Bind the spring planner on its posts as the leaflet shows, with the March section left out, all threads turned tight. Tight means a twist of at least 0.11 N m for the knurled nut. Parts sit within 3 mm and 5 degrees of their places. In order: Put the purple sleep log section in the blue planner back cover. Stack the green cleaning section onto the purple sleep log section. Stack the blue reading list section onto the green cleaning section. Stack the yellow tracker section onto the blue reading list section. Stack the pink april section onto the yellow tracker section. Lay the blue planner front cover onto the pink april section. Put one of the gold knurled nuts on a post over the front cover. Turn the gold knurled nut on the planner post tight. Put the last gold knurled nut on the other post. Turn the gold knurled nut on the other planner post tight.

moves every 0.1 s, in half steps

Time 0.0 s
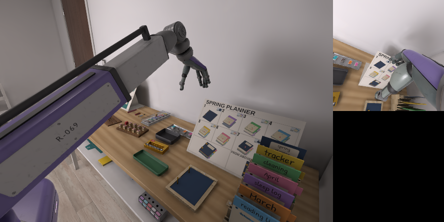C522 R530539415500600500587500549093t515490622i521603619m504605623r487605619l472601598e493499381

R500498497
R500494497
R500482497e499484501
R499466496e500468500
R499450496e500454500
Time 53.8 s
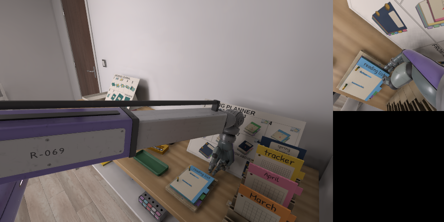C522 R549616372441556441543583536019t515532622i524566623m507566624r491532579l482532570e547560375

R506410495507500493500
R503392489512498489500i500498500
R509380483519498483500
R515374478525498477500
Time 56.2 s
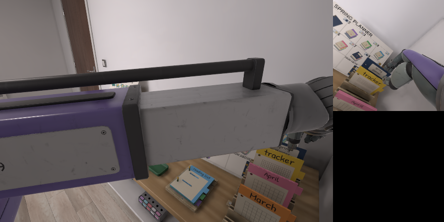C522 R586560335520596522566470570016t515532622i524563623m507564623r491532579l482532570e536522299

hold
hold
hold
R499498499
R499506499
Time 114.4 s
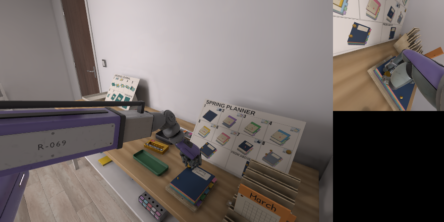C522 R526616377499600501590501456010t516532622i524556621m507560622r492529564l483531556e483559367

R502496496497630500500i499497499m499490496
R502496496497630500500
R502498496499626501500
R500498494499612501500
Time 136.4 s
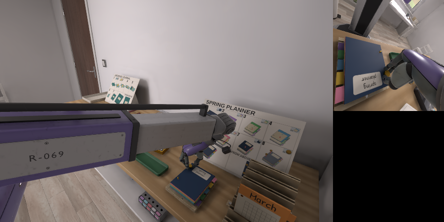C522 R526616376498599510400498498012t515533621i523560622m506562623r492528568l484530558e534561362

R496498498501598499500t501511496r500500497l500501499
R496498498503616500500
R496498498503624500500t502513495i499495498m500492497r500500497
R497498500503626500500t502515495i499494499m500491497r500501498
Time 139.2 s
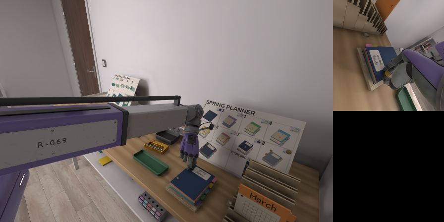C522 R526616377490599500486498401014t512531622i524559622m506563623r492529564l483531556e514561388

Rt503500499i500501500m500500499r500501500l500501500
Rt503499500i500501501r501500500
Rt502496500i500505501m500503500
Rt501495500i500505501m499504500
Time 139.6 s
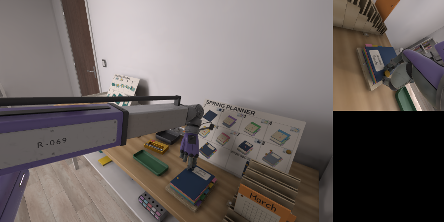C522 R526616377489599500486498401019t515529622i524563623m506565623r493529565l483532556e514561388

hold
Rt500498500i500501500m500501500
R500496497500490500500t500498500i500504500m500501500r499500503l500499504
R499490499500464500500t500497500i500506500m501504500r499499505l500498507
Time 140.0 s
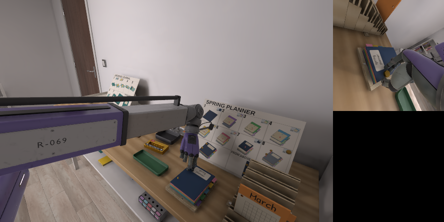C522 R526616377489599499490498400026t515526621i524566623m506568623r492528566l483531558e514561388

R499488499500434500500t500498500m500504500r499502509l500500507
R497490500500406500500l500501509
R497494500500386497500r500501504
R494496500500376497500r500501503l500501506
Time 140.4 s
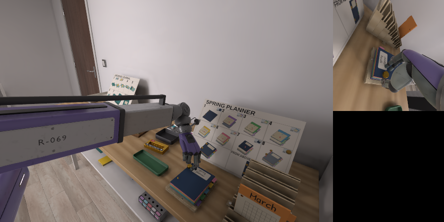C522 R526614377492599493550498413032t515524621i524571623m506571623r492530575l483531567e499559385

R494496500500374497500r500501503
R496496498501374499500
R496496498501376499500l500501502
R494498497501376499500
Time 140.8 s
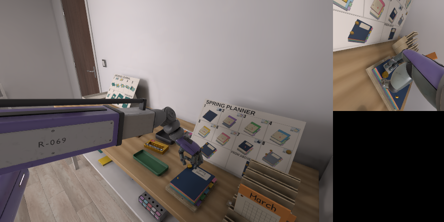C522 R526614377499599489597499477032t515524621i524571623m506571623r492531578l482532570e483558370

R493498495501376499500
R495498494503382497500
R497498494504388499500
R497498494503396500500l500500501
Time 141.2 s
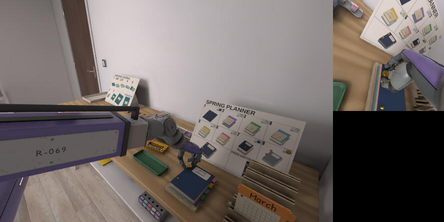C522 R525615377506599491586499551032t515524621i524571623m506571623r492531578l482532570e480558350

R500496494503400500500
R500496494503402500500
R503496494504398499500
R502498496506392500500
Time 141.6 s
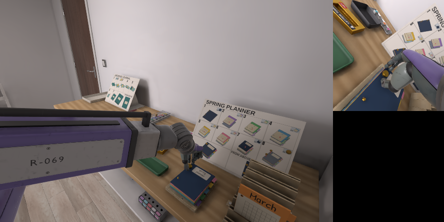C522 R525614376511599497538499593032t515524621i524571623m506571623r492531578l482532570e490558339

R502498496504384502500
R502496496503378503500
R503496494501376501500
R503496494501374501500
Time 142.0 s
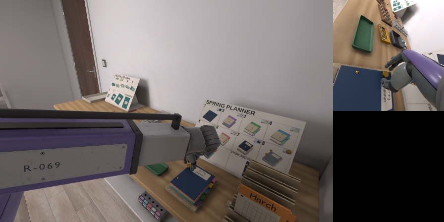C522 R525614376510599506462499592032t515524621i524571623m506571623r492531578l482532570e510559337

R504498496500374503500
R504498496500374503500
R506498497500374503500
R504498499498378504500t500501501i500498500m500498500
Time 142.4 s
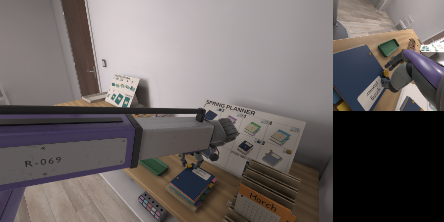C522 R526614376503599512406499535032t515524621i524571623m506571623r492531578l482532570e528559350

R504504499497394503500t500501500i499497500m500499500
R503508500497416503500t501507499i499494499m500496499r500499497l501500499
R501508499499452501500t500502500i500496500m500497500r499500500l500500501
Rt500504500i500494499m500495500l500500501
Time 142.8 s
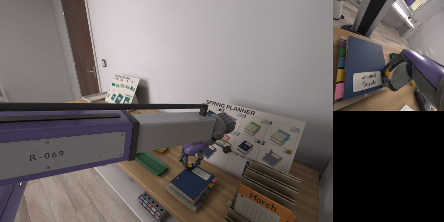C522 R526616376497599511401498488023t516528621i524566623m506568623r491531578l482532570e534561364

Rt499502501i500496500r500500501
Rt500503500i500495499m500496500
Rt500504500i500497500m500495500r500500499
Rt500505500i500501500r500500499
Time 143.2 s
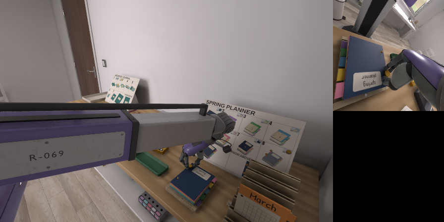C522 R526616376497599510401498488017t515531622i524562623m506564623r491531579l482532571e534561365

Rm500501500
Rt500504500i500502500
Rt500504498i500497499m500495498r500500499l501500500
Rt501511496i499493499m500491498r500499496l501500497
Rt502517493i498490498m500488496l502499496
R499498499t501511496i499494499m500492497r500499496
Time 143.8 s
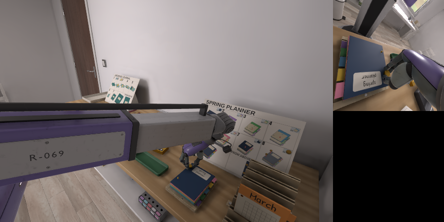C522 R526616376497599510401498488012t515534621i524561623m506563623r491531576l482531568e534561365

Rr500499496l502500496
Rr500499496l502499496
Ri499496499r500499496l501499496
Rr500499496l501499496
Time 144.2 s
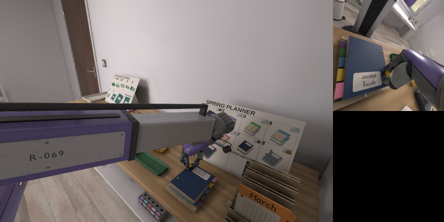C522 R526616376497599510401498488012t516534621i524560622m506562623r492530572l484530563e534561365

hold
R499498499500516500500r500499496l501500497
R497498497500544500500r500499496
R497498497500576500500
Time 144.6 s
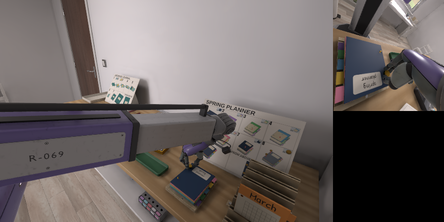C522 R526616376498599510400498498013t515533621i523560622m506562623r492528569l484530559e534561362

R497498497501602499500r500500496l500501499
R496498498501618499500t501512496
R496498498503626500500t501514495i499495499m499492497l500501499
R494498500503628500500t502515494i499494498m499491496r500500497
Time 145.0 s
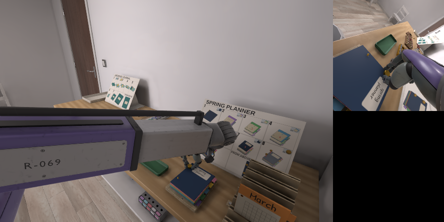C522 R526616376505599509424498565012t515534621i523560622m506562623r492528566l483531557e525561345

R496500501503626500500t502516494i499493498m499490496
R497500503501626499500
R497500503501626499500r500501498
R500500503500622497500
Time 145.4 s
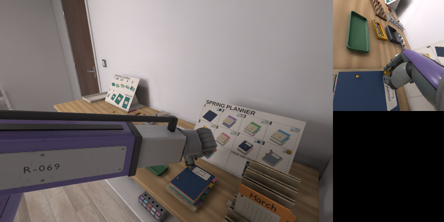C522 R525616376509600502494498600012t514534621i524560622m506562623r492528565l483531557e504560336

R500500503500616497500
R501500501500610497500
R501500501500602497500
R501500501500598497500
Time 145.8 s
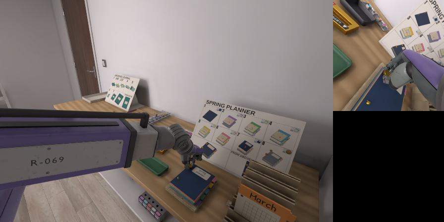C522 R525616376508600495562499578012t514534621i524560622m505562623r492529564l483531557e487559341

R501500501500600497500
R504500502499604496500
R506498500497610497500t504515495
R506498500497618497500
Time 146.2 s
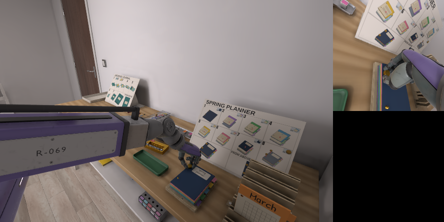C522 R525616377503600491597499523012t515534621i524560622m505562623r492529564l483531557e480559354

R507498499497624497500
R506498497497628497500
R506498497497626500500
R504498496497626500500t501517493
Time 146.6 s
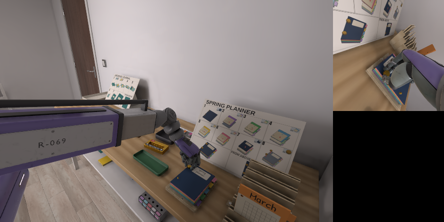C522 R526616377496600492584499445012t516533622i524560622m505561623r492529564l483531557e486560375

R504498496497624503500
R503498494497624503500
R503498494497618503500
R503496494497600503500t501516494m500492497
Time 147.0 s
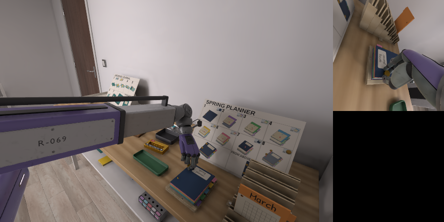C522 R526616377491600497519499402012t516534622i524560622m505561623r492529564l483531557e504561387

R503496494497574503500t500509497i499496499m500496498
R502496496500540503500t501501500i500499500m500499500r500500499
Rt503500500i500501500m500500499r500500501
R499498496499502501500t504500500i500502500r499500500
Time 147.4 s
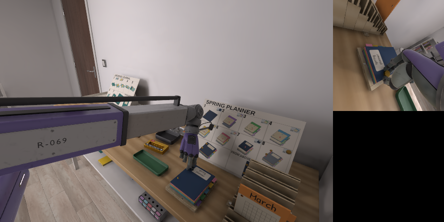C522 R526616377490599500487499401015t512532622i524560622m505563623r493529565l483531557e513561388

R500498497t503500500i500502500m500500499r500500499
Rt503500500i500502500m500501500r500500499
Rt503498499i500503500m500503500
Rt504498499i500502500
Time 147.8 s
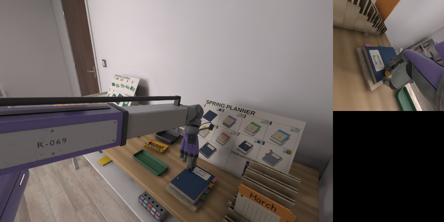C522 R526616377489599499486497401018t513530622i524563622m505564623r493529565l483531557e514561388

Rt504499499i500499500m500501500
Ri500499500
R500496497501488499500t503497499i500504500m500504500r500500503l500500502
R499490499501462499500t503496500i500507500m500506500l499500508
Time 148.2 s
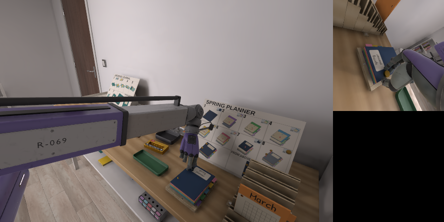C522 R526616377489599499488498401023t515527621i524563622m505566623r493529565l483531557e513561388

R499486499500432500500t503496500r499501509l499500506
R497488500500402500500t499498501i500504501l500501509
R496494501500384500500t498500501i500502501r499501506l500501506
R494496500501376499500m501500500l500501503
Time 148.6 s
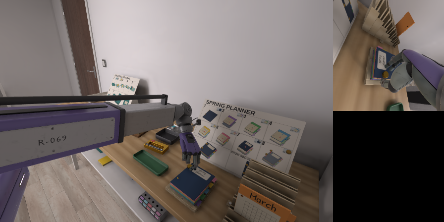C522 R526614377491599494543498410032t516523622i524570623m505571623r492530575l482531566e499559385

R494498500501374499500i500501500r500501503l500501502
R496498498500376497500l500501502
R496498498500374497500r500501502
R494498497501374499500l500500503
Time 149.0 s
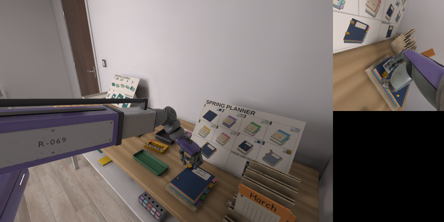C522 R526614377498599489595498470032t516524622i524571623m506571623r492531578l482532569e483559369

R493498495503378500500l500500502
R493498495503384500500
R496498496504388499500
R497498494504396499500
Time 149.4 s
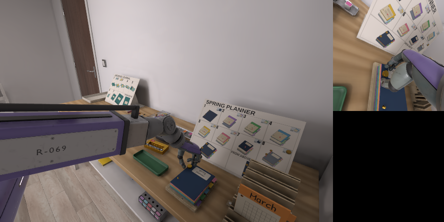C522 R525615377505599490590499544032t516524622i524571623m506571623r492531578l482532570e481558350

R500498494504400499500
R500498494503400500500
R502496496503396500500
R502496496503392500500
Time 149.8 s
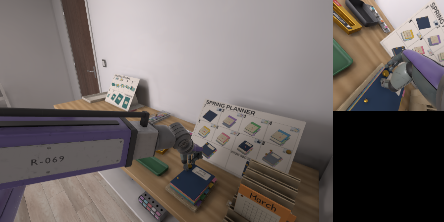C522 R525615376511599496544499590032t516524622i524571623m506571623r492531578l482532570e491558339

R502496496504384502500
R502498496503378503500
R503496494503374503500
R504496496503374503500
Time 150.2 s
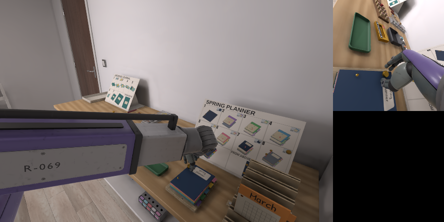C522 R525614376511599505469499595032t516524622i524571623m506571623r492531578l482532570e510559337

R504496496500374503500
R504498496500374503500
R503498497500374503500
R504500499500380503500t499503500i500497500m500498500
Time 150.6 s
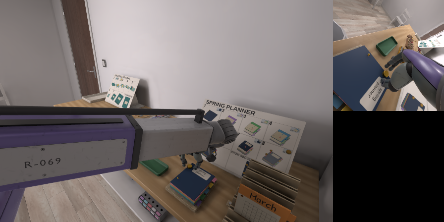C522 R526614376504599511409499542032t516524622i524571623m506571623r492531578l482532570e529559350

R503504500497396503500t500504499m500499500
R503508500497420503500t500501500i500498500m500500501
R500508500497454503500t500503500i500496500m500498500
R499502499499482501500t500504500i500494499m500495500
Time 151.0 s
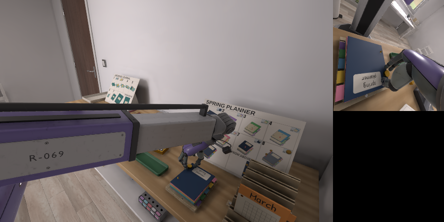C522 R526616376497599511401498489027t515527622i524568623m506570623r492531578l482532570e534561364

R499500499i500493499
Rt500504500i500494499m500495500
Rt500504500i500498500m500495500
Rt500504500i500503501m500499500
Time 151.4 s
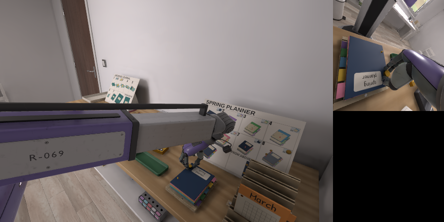C522 R526616376497599510401498487017t515531622i524562622m506565623r492531578l482532570e534561365

Rt500504500m500501500
Rt500505500
hold
Rt501502499i499497499m500497499
Rt501509497i499493499m500493498r500499497l501500499
Rt502515494i499490498m499490497r500499496l501499496
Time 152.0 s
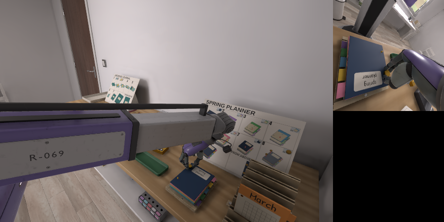C522 R526616376497599510401498488014t515534622i524562623m507564623r492531577l482532569e534561365

Rt502517493i499491498m499490496l502499496
Rt502517493r500499496l502499496
Rt502518493i498492498m500491496r500499496l502500496
Rt502517493r500499496l501499496
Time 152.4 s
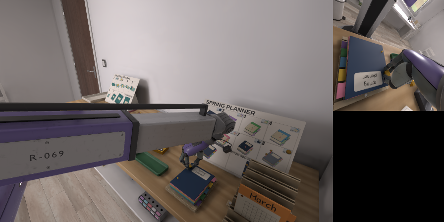C522 R526616376497599510401498488012t515535621i524561622m506564623r492530573l484531564e534561365

Rr500499496l501499496
Rr500499496l500499496
Rt502518493m500490497r500499496
R499500499500520500500t503522490i498490497m499488495r500499496
R496500498500546500500t503523490r500499496l500501499
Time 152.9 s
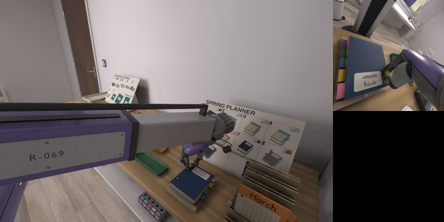C522 R526616376497599510400498491012t515535621i523560622m506564623r492528568l483530559e534561364

R496500498500580500500r500500496
R494500500501604499500t503522490m500488495l500501499
R494500500503620500500
R496500501503626500500
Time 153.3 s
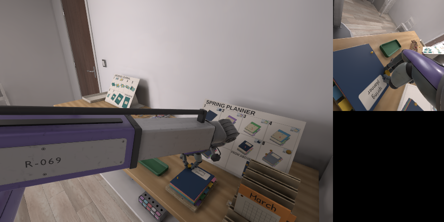C522 R526616376504599510413499549011t515536621i523561622m506563623r492528566l483531557e528561349

R496500501503626500500i498489497r500501497
R497500503501626499500
R497500503501628499500
R498500504501626499500
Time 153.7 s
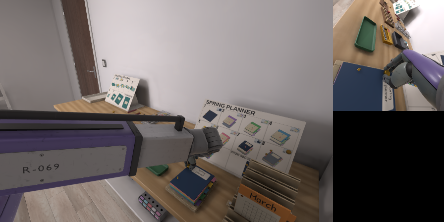C522 R525616376509600504476499597011t515536621i523561623m506563623r492529564l483531557e509560337

R500500503501622499500
R503500503501616499500
R503500503500610497500
R503500503500602497500
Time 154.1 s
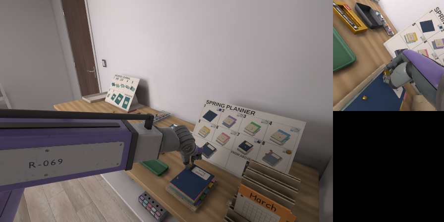C522 R525616376508600496550499587011t514536621i523561623m506563623r492529564l483531557e490559339

R503500503500600497500
R504500502500602497500
R506500500499606496500
R508500500499612496500
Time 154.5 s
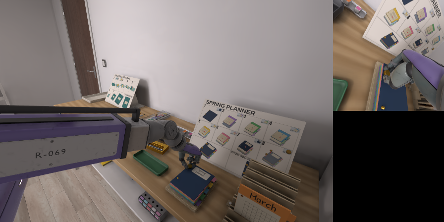C522 R525616377504600492592500539011t513536621i523561623m506564623r492529564l483531557e480559351

R508498500499620496500
R509498498497624497500
R507498496497626497500
R506498495497628500500
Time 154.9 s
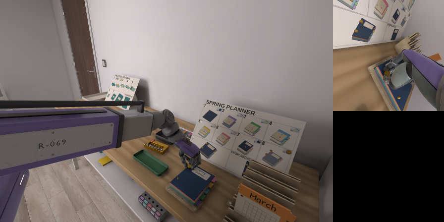C522 R525616377498600491593499463011t513535621i523559622m506563623r492529564l483531557e483560371

R506498495497628500500
R505498493499626501500
R503498492499626501500t507523490i499492498l501500500
R500496492497618503500
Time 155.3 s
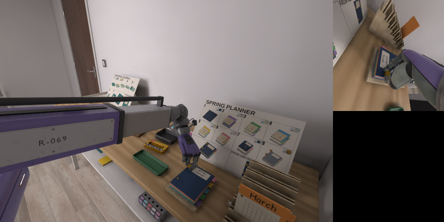C522 R526616377492600496536499407010t511535621i523557622m506563623r492529564l483531557e500561386

R499496493497600503500
R499496493497570503500t505512496i499497499m500494497r500500499
R497496494500536503500t501500500i499501500m500499500r500500501l500500501
Rt502499501i500502501m499500500r500500501
